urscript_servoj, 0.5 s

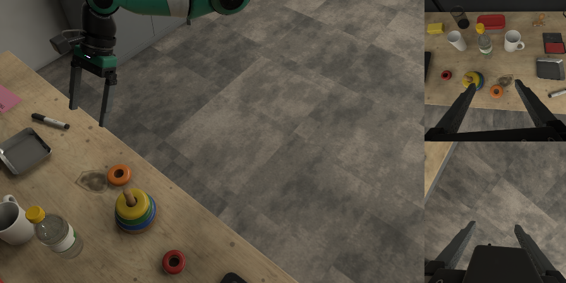R joints 5 35 19 0 -55 -5, 374 -235 976, 0 0 -100, 0 -100 0, 80. L joints 21 35 65 158 78 46, 462 468 1180, 21 48 -85, 91 -41 0, 80. Torso joints 613. Base. Camera 125 891 1719, 9 -58 -81, -99 -15 0
servoj([0.0933, 0.6189, 0.3388, -0.0001, -0.9576, -0.0932]) # right
rq_move(0) # right
servoj([0.3581, 0.6074, 1.1404, 2.7530, 1.3592, 0.7965]) # left
rq_move(0) # left
set_torso([0.613])
set_base([0.000, 0.000, 0.0000])

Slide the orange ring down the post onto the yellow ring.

servoj([0.0926, 0.6444, 0.2535, 0.0000, -0.8872, -0.0926]) # right
servoj([0.3577, 0.6064, 1.1065, 2.7493, 1.3267, 0.8104]) # left
set_torso([0.561])
set_base([0.000, 0.000, -0.0002])
